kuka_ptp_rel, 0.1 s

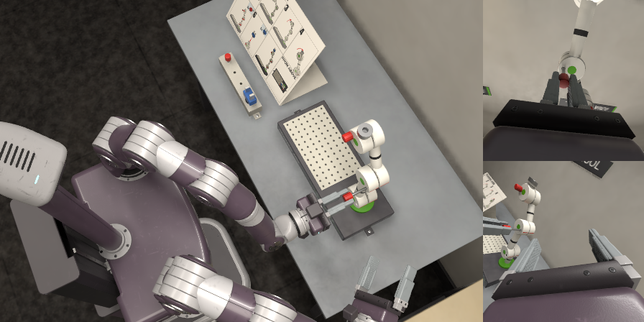R joints 50 16 64 61 -87 -93 171, 494 -360 448, 77 64 8, 37 -54 75, 94. L joints -55 46 43 68 57 -77 -19, 521 -152 311, 100 0 0, 0 100 -1, 20. Torso joints 766. Base. Camera 171 -395 1619, 11 33 -94, 90 -44 -5

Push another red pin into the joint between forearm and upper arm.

L: PTP_REL {A1 0.61, A2 0.64, A3 -0.53, A4 -0.70, A5 -0.46, A6 0.54, A7 -0.38}
L: GRIP(10.6)
